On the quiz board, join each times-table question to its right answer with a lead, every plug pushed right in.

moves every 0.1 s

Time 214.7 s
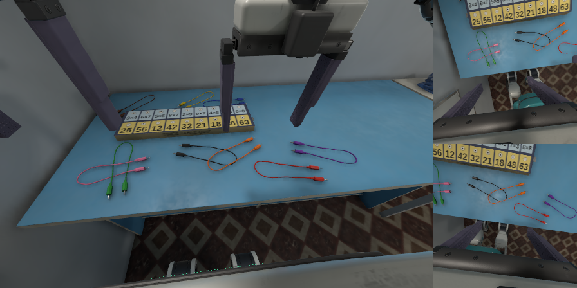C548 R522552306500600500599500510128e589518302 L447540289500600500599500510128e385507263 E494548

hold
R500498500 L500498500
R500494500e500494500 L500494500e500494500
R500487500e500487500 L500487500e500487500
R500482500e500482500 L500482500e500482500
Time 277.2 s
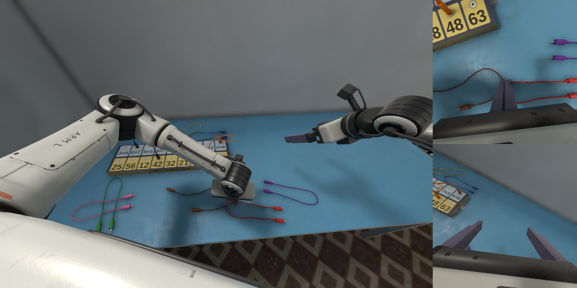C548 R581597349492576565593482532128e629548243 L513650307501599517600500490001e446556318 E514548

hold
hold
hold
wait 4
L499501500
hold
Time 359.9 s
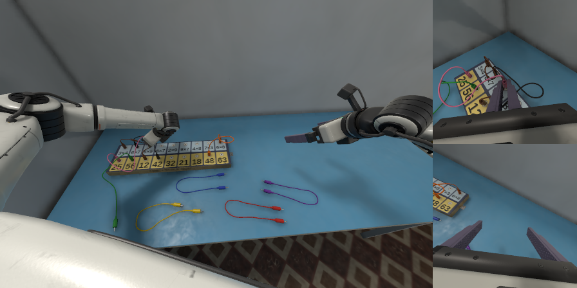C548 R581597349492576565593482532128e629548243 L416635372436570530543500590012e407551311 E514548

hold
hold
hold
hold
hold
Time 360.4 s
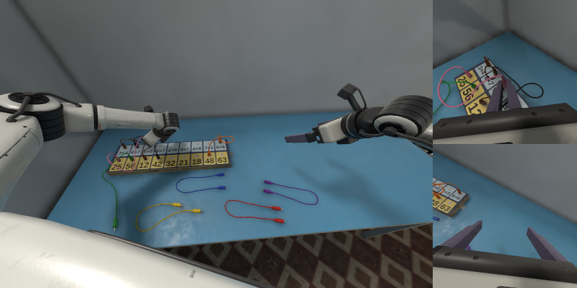C548 R581597349492576565593482532128e629548243 L416635372436570530543500590012e407551311 E514548

L501501500
L500502498
L494501491501500500500
L488500484
L486500482
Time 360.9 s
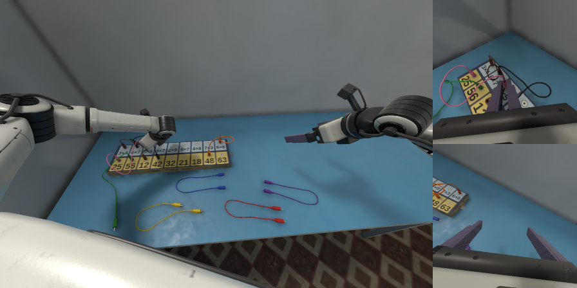C548 R581597349492576565593482532128e629548243 L413635367436570531543499590012e403551309 E514548

L488500485
L500499500499500500500
L512497516
L515498519
L511500514
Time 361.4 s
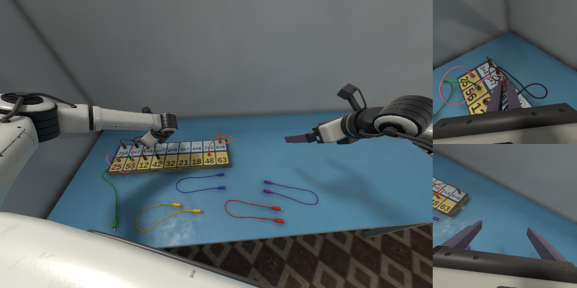C548 R581597348492576565593482532128e628548243 L415634370436570530543500590012e405551310 E514548

L506501507
hold
L500500501
hold
L500500500
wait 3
L499501500
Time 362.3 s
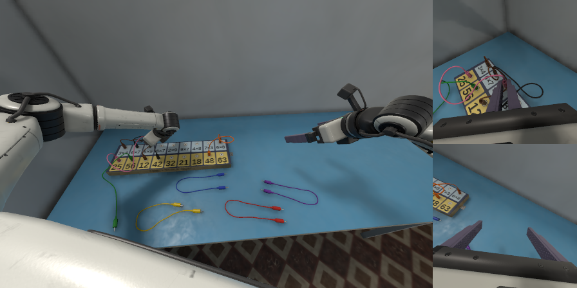C548 R581597349492576565593482532128e629548243 L416634372436570531543500590012e407551311 E514548

L499503500
L500504500
L501506500
L500506499
L501506499
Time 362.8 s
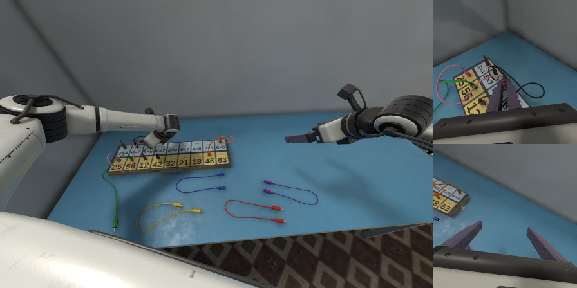C548 R581597349492576565593482532128e628548243 L416636372435570531543499590012e407552311 E514548

L501504499499500499500
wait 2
L501503499
L501506498
L500510497498500499500
L500511497
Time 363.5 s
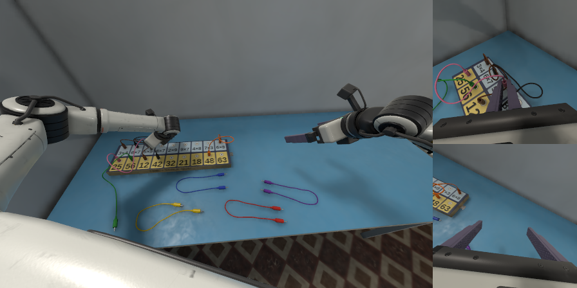C548 R581597349492576565593482532128e628548243 L416638372435570531543500590012e408553311 E514548

L500511496498500498500
L500512496
L500512495497500498500
L500510496
hold
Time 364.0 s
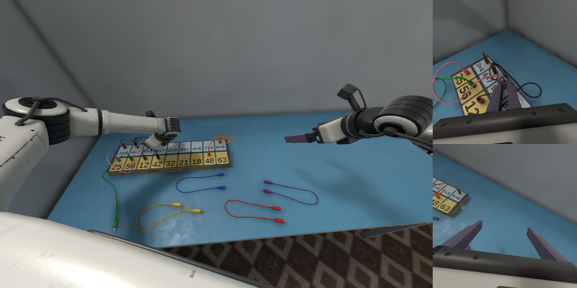C548 R581597349492576565593482532128e628548243 L416639371435570531543500590012e408554311 E514548

hold
hold
L500504498499500499500
L500500499500500500518
L500500500
hold
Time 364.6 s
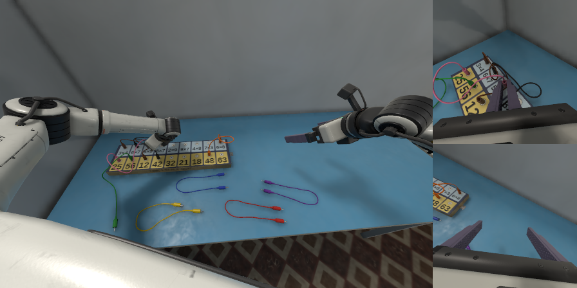C548 R581597349492576565593482532128e629548243 L416639371435569532543500590012e408554311 E514548

hold
hold
L500499500
L501497499
L506488495499500499500
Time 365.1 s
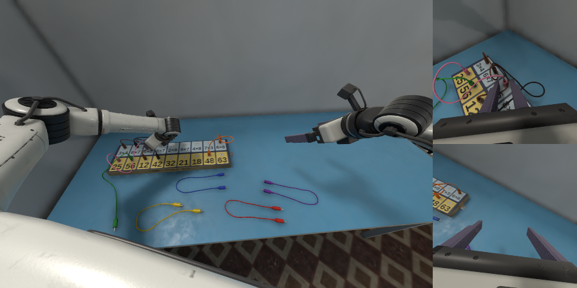C548 R581597349492576565593482532128e629548243 L416638371435570531543500590030e408553311 E514548

L511477489497500498500
L513467474490502496500
L512464459481503493500
L507470450475504490500
L502481445472506487500
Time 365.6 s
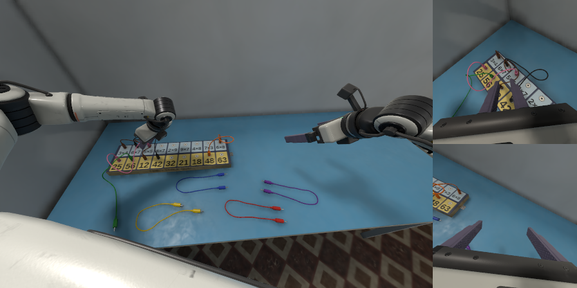C548 R581597349492576565593482532128e628548243 L422623354445582515548517586030e398544307 E514548

L497491443471507484500
L493497443472508483497
L491502444473508481497
L490506445473508479500
L489510446475509477497
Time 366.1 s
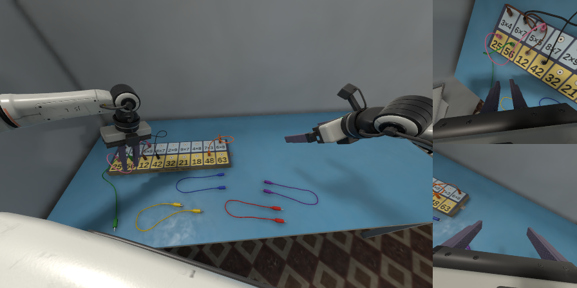C548 R581597349492576565593482532128e629548243 L419621324475594476570535562027e381542291 E514548

L488513447477509476500
L488516448479508475500
L487519449481507475500
L487525451483506474500
L487529455485506475500
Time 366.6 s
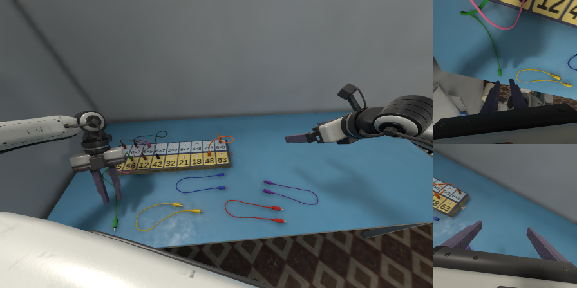C548 R581597349492576565593482532128e629548243 L412631295512581443591515539027e370545274 E514548

L490529468490504481500
L494526481494502489500e503505506
L497516491497501495500
L499506498
hold
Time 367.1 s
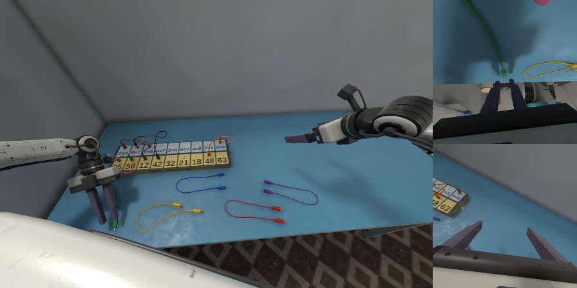C548 R581598349492576565593482532128e629548243 L409642285525570433594500535027e371548275 E514548

hold
hold
hold
hold
L500510499500503500500
L501519499501505500500
